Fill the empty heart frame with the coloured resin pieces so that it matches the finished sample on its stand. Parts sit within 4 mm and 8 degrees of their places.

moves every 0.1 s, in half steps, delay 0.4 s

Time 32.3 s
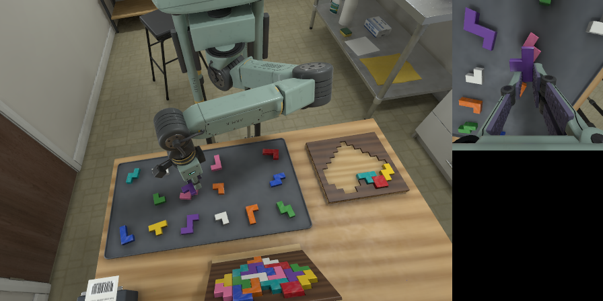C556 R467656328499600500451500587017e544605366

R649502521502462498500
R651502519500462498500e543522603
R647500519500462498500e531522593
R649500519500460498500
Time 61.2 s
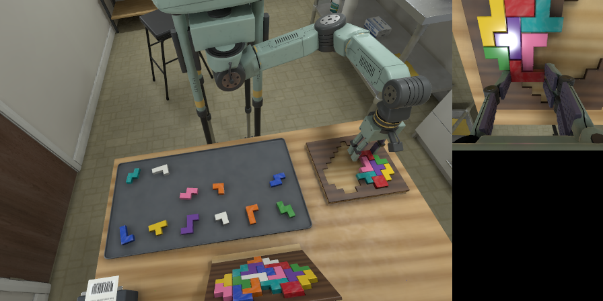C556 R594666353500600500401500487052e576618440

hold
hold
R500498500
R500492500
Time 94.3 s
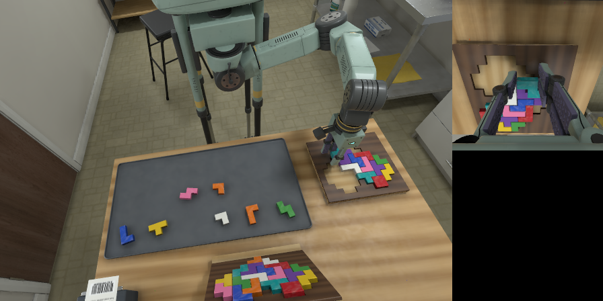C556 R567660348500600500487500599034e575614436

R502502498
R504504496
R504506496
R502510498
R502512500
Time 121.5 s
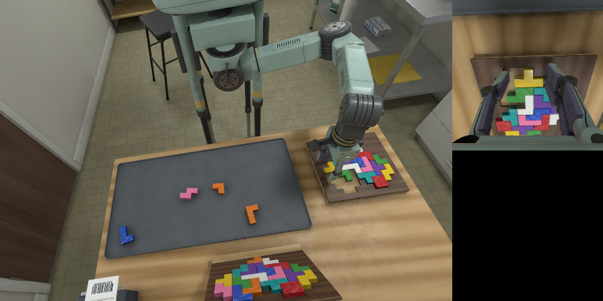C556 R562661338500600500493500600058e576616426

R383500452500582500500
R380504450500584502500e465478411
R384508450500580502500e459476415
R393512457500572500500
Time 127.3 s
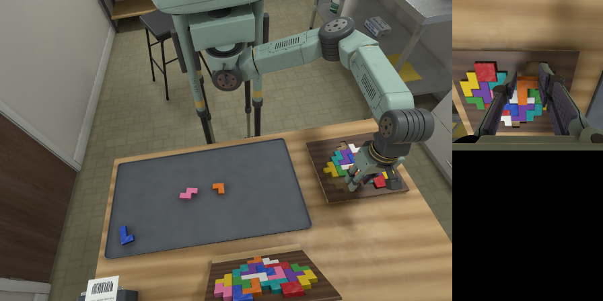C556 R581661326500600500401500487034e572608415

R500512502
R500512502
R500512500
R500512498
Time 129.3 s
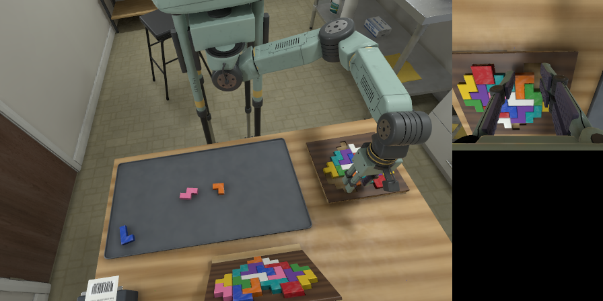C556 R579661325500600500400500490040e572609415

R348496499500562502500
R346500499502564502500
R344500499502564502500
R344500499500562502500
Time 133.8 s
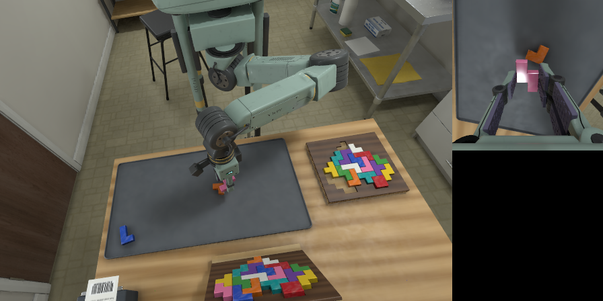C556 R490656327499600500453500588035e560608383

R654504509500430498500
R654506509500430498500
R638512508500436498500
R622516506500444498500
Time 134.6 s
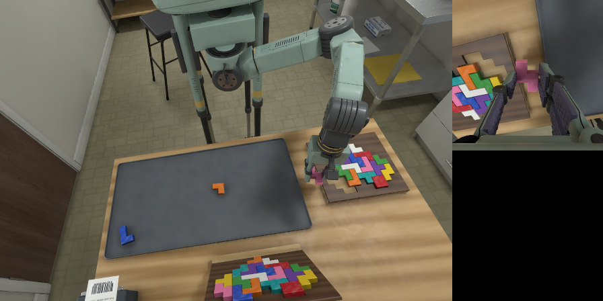C556 R555657331499600500400499505035e573608419

hold
hold
hold
R500502498
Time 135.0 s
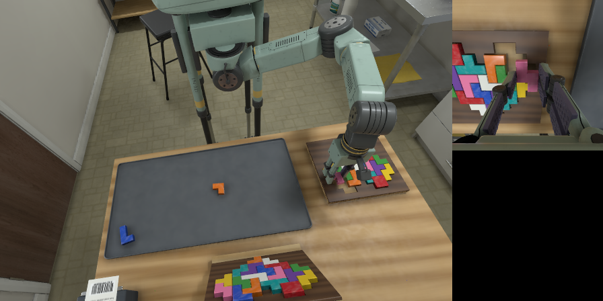C556 R566661331500600500401500487035e574610421

R504506496
R506508494
R502510496
R500510498
R500510500
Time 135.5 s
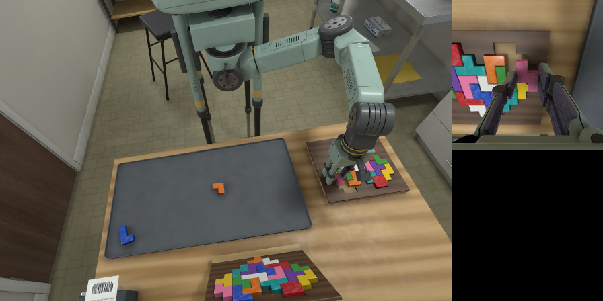C556 R566661331500600500401500487035e574610421

R500512500
R500512500
R500512500
R500508502
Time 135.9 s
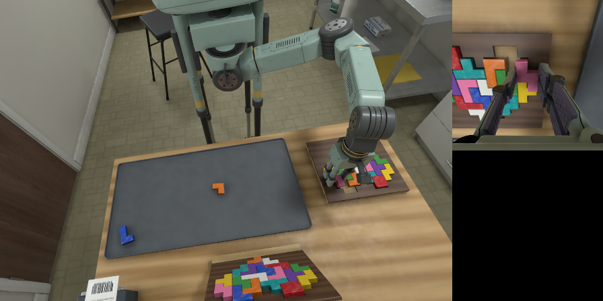C556 R567663331500600500401500487035e574611420

R500504502
hold
hold
R500500500500500500510
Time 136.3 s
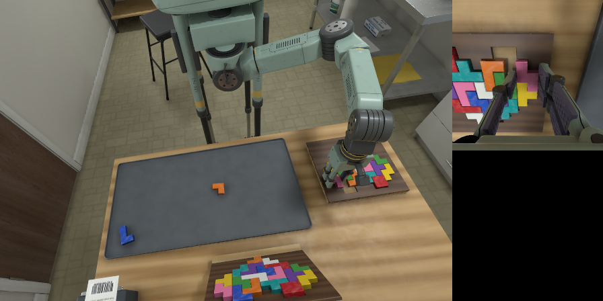C556 R567666331500600500401500487035e574612420

R500500500500500500505
hold
hold
R500496500
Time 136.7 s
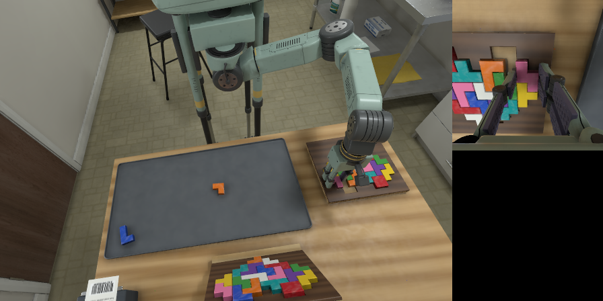C556 R567666331500600500401500487035e574612420

R500486500
R494476498
R486472496500498500500
R458470487500498500506
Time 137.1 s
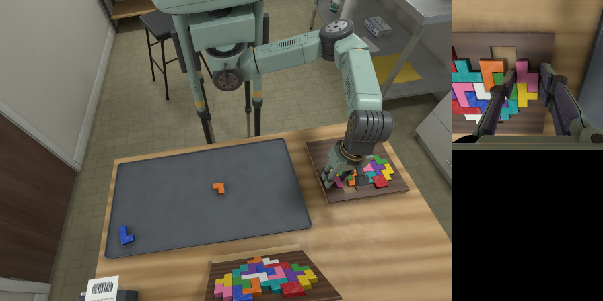C556 R567666331500600500401500487040e574612420

R421470475500496500500
R383474464500494500500
R363482460500494500500
R355490457500494500500e477488421
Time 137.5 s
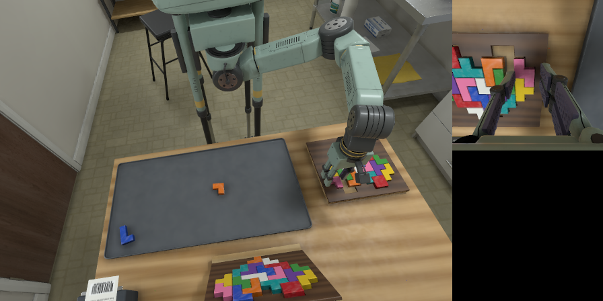C556 R565661330500600500401500486040e574610420

R355496459500494502500e479514409
R355500457500494502500e469508405
R355502457500494500500e453490404
R355498459500494500500e445496400
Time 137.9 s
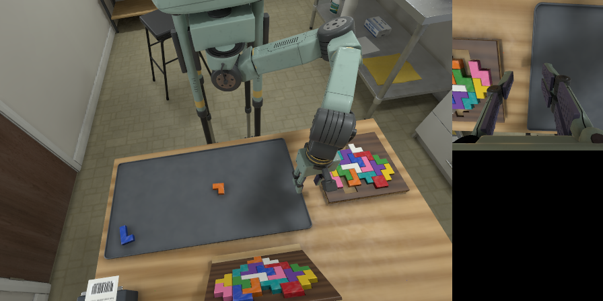C556 R540657323501600500402501483046e570605410

R355500457500494502500e439516394
R357500457498494502500e429512400
R353502457498494502500
R351498457498494500500
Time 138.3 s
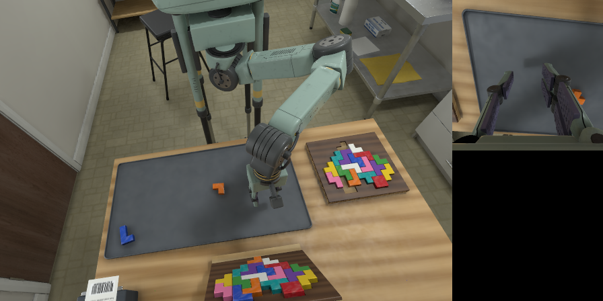C556 R509656314501600500402501478046e562604390

R353500457500494500500
R355500457500494502500
R353500455498494502500
R355502455498494502500
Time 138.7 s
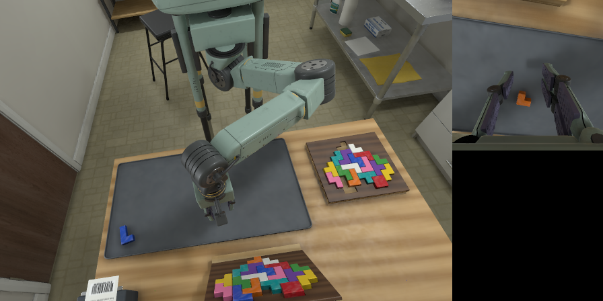C556 R478656305500600500404500474046e547605368

R351504455498494502500
R363510460498494500500
R375516462496494500500
R405520469
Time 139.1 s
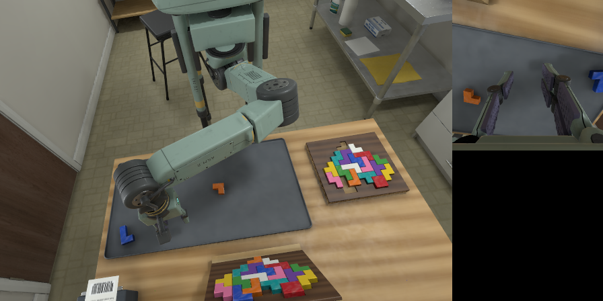C556 R447656296500600501405501469046e522605352

R445522480498498502500
R476518489
R494514494
R500508496
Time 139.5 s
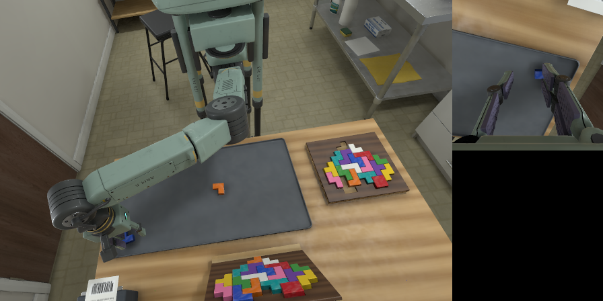C556 R418659289501600501406501465046e492608344

R502504498
hold
hold
R502512500500498500500
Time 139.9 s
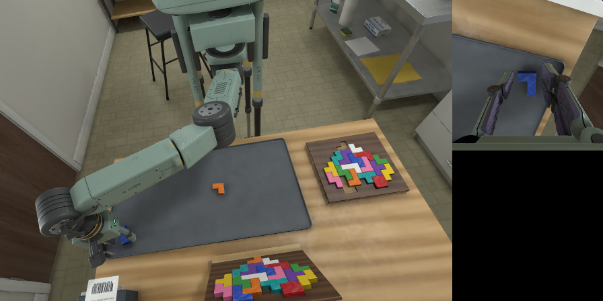C556 R413662287500600501407500464046e483611343

R502524502
R500530502500498500500
R500524500500498500480
R502514500
hold
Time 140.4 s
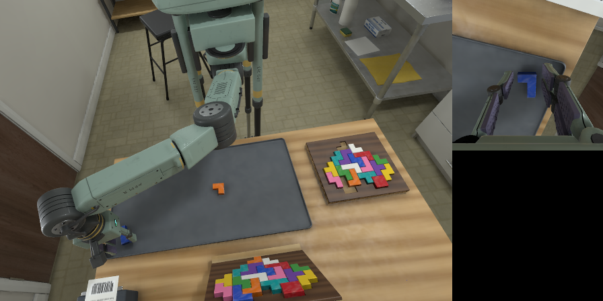C556 R413663287500600500407500464046e484612343

R500500500
hold
hold
R500498500
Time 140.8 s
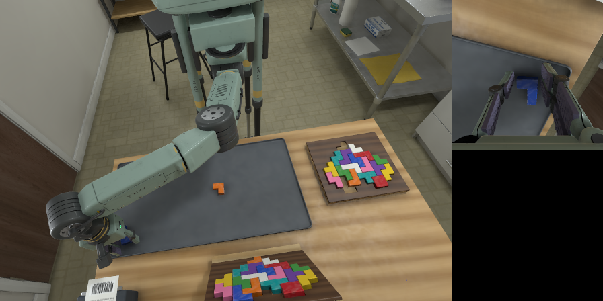C556 R413668287500600500407500463040e485614342

R500488500
R502476500
R510466502
R524462505500502500500
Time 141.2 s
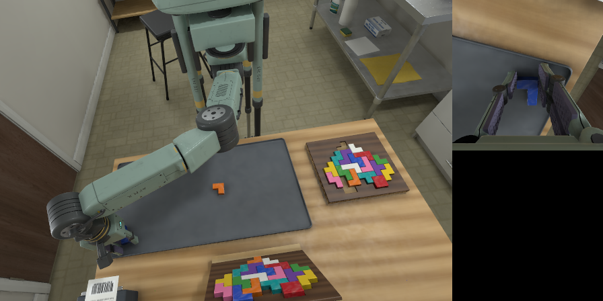C556 R413668287500600500407500463034e485614342

R558462510500504500500
R593464519500504500500
R623474524500504500500
R637482526502506500500
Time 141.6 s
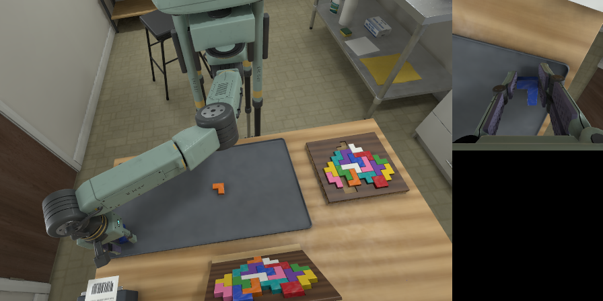C556 R414664287500600500407500463034e485612343

R641492529504506500500
R643496529502506500500e622498548
R645500529502506500500e618504556
R645500529502506498500e608504562
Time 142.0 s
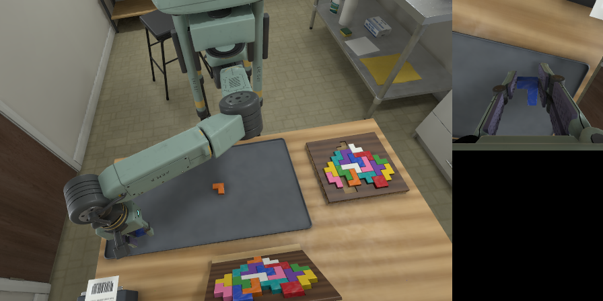C556 R432657291500600499406499466034e503606346

R645500529502506498500
R643502529502506498500
R641502529502506500500
R643502529502506500500
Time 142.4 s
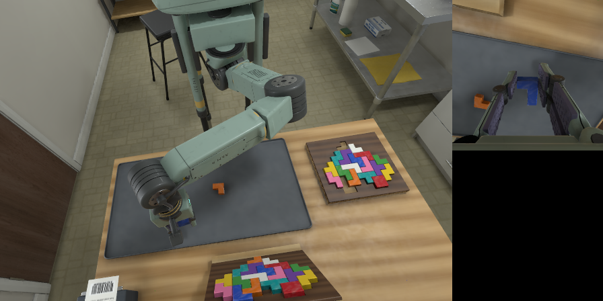C556 R462656296499600499405499470034e530605356

R641500529502506500500
R643500529502506498500
R645500529500506498500
R645500529500506498500
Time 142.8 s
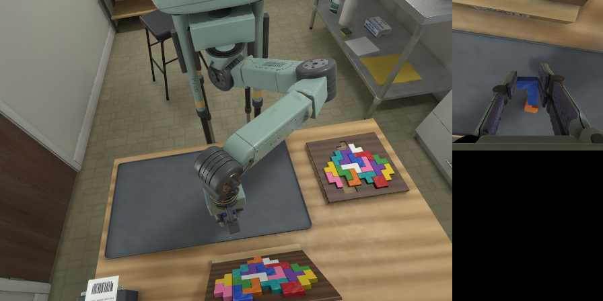C556 R492656302500600499403499474034e550606371

R643500529500506500500
R641502529500506500500
R639504529500506498500
R641506529500506498500
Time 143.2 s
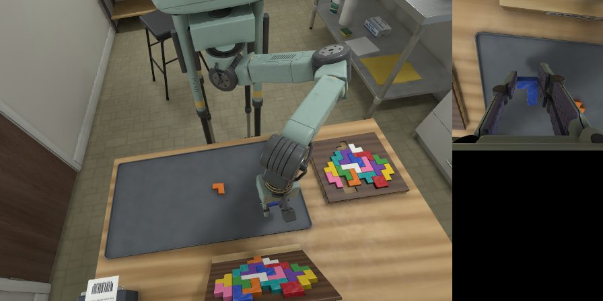C556 R522656308500600500402500479034e563609388

R627512526500506498500
R611518522
R574518512500502498500
R540516507
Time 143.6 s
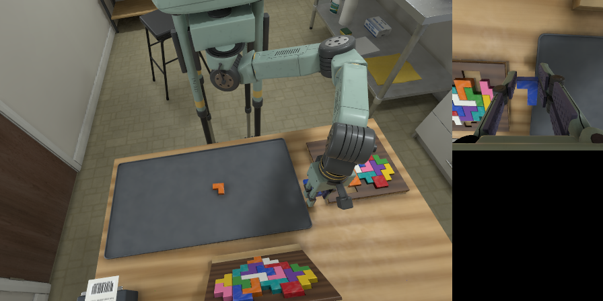C556 R552656314499600500401499483034e570612401

R514514502
R502510500
hold
R500502500
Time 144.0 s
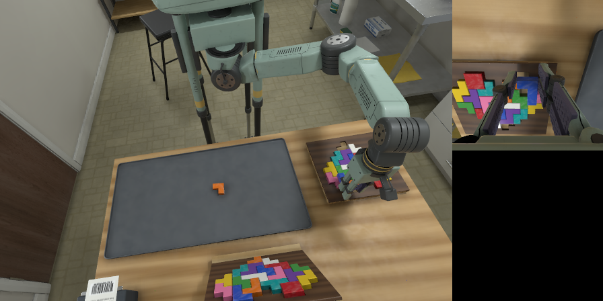C556 R575659319499600500401499486034e573615407

hold
R500500500
hold
R502502502
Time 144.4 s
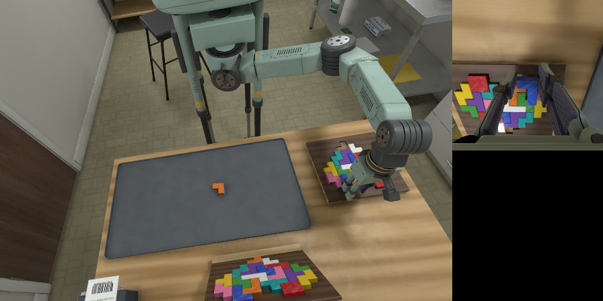C556 R577661319500600500401500486034e573616408

R504506506
R504510506500498500500
R500510502
R500510500
R500512500
R500512500e504516498
R500512500e504516498
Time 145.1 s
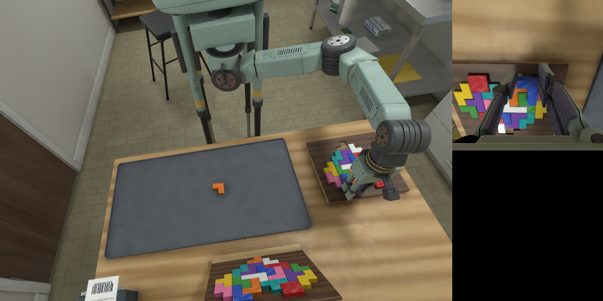C556 R578662320500600500401500486034e574617409

R498512500e502508500
R500508500
R500502500
hold
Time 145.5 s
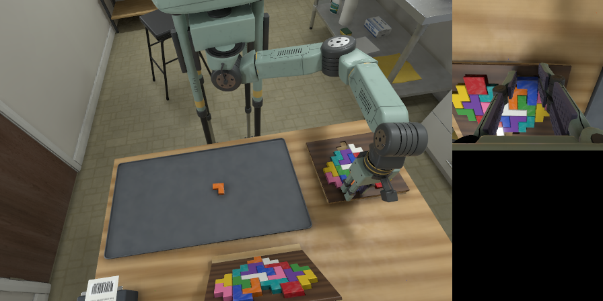C556 R578665320500600500401500485034e574619409

hold
R500502500500500500510
R500502500500500500506
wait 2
R500496500
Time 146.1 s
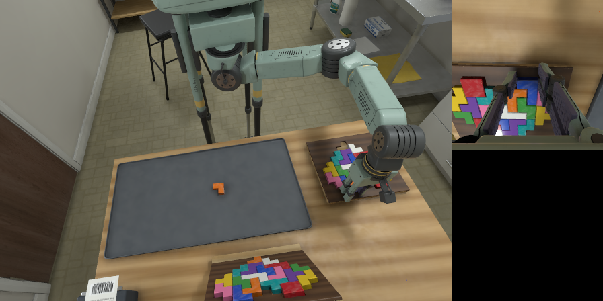C556 R578666320500600500401500486034e575620409

R500488500
R496478500
R488472502500496500500
R466470503500486500488
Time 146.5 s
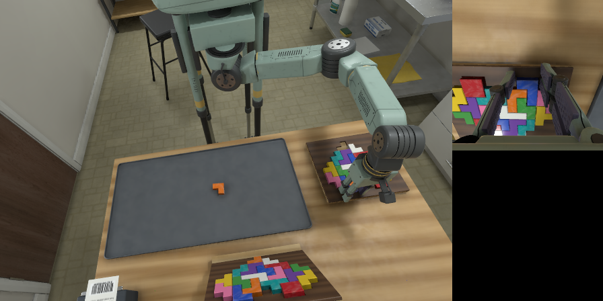C556 R578667320500600500401500486040e575620409

R430470506500472500500
R394472509500458500500
R372480512500448502500
R359488513502442502500
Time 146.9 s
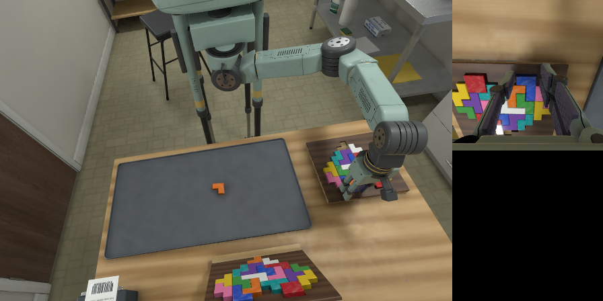C556 R576662320500600500401500484040e574618409

R355496513502442502500
R351498513500442502500
R353500513500442502500e481480461
R355500513500442502500e478490445
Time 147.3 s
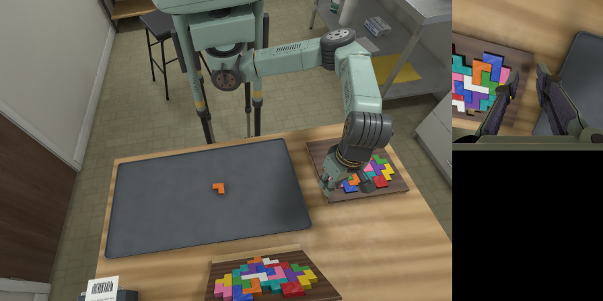C556 R557657322501600499409500458028e572612410

R352502511500440502500e476502431
R351500513500440502500e468498425
R353504513502440502500e463506415
R357510513500442502500e453496416
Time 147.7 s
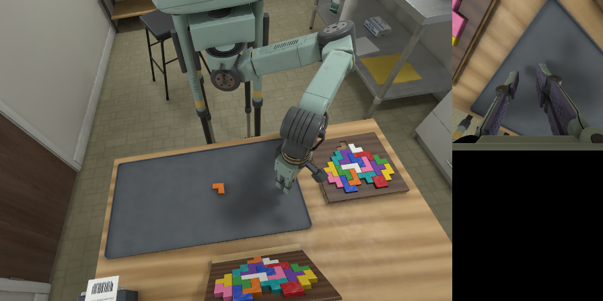C556 R526656325501600500434500424028e568605404

R370516512500448502500e451506416
R396518509500458502500e454508430
R436520504500472502500
R468520503500486502500
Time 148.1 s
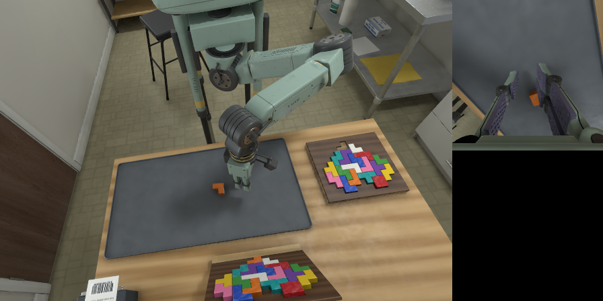C556 R496657328501600500472500404028e562604389

R490514502
R498508500
hold
hold
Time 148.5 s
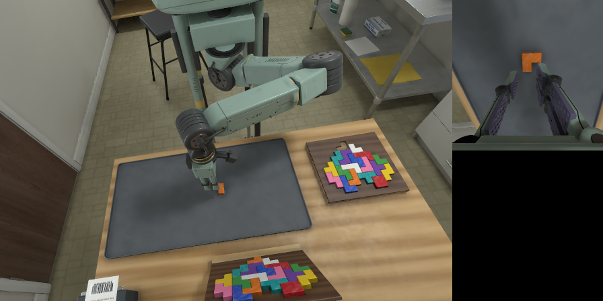C556 R474660330501600500502500400028e552604374

hold
R500514500
R500526498
R500530498
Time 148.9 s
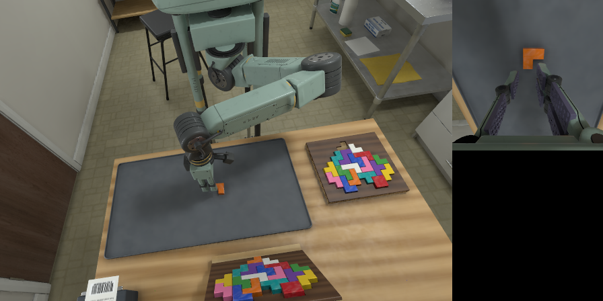C556 R472662330500600500504500400028e551605374

R500524500500500500481
hold
R500504500
hold
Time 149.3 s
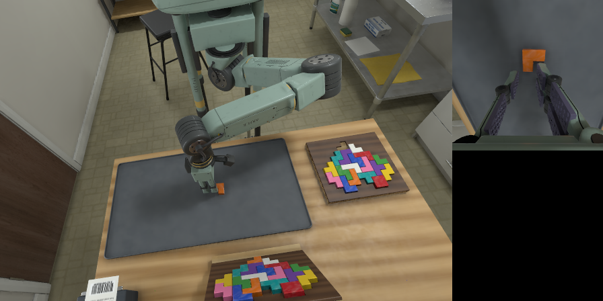C556 R472666330500600500504500400028e552606373

hold
hold
hold
hold
hold
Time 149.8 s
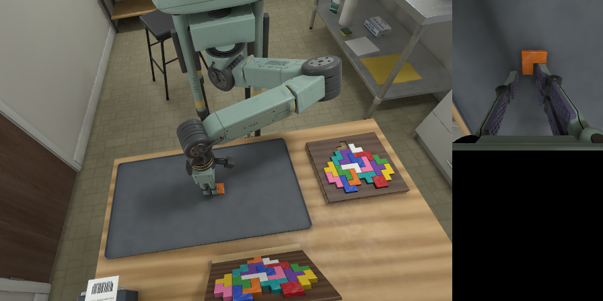C556 R472668330500600500504500400028e552607373

hold
R500498500500500500493
R500488500
R502476500
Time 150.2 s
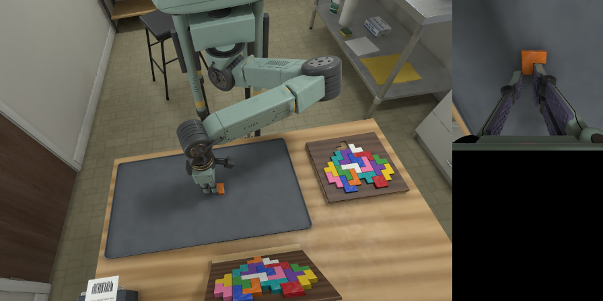C556 R472668330500600500504500400017e552607373

R510468504500504500500
R526464509500510500500
R563462522500524500500e542510549
R599466535500538500500e566528576
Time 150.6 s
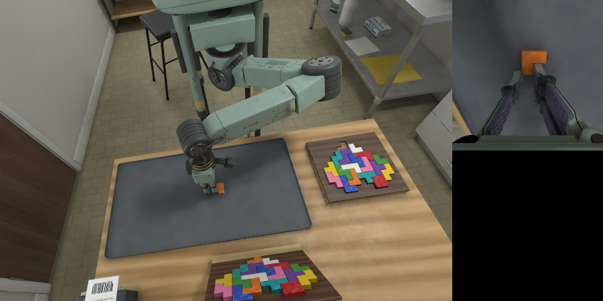C556 R472667330500600500504500400016e552607373

R629474544500548500500e577542601
R644484549502556498500e572546614
R650492551502558498500e560522638
R654498553502560498500e543502653
